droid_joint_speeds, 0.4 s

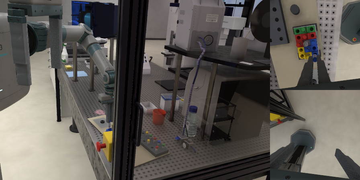R joints 126 50 -81 131 -48 101 -93, 359 -219 1446, 0 0 -100, 0 -100 0, 128. L joints 80 85 -120 121 65 -57 -4, 354 500 962, 0 1 -100, -74 -67 0, 12. Torso joints 927. Base. Camera 623 -692 1597, -11 93 -34, 99 14 7

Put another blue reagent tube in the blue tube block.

[0.00, 0.00, 0.00, 0.00, 0.00, 0.00, 0.00, 0.00, 0.00, 0.00, 0.00, 0.00, 0.00, 0.00, 0.00, 1.00, 0.000, 0.000, 0.000, 0.000]
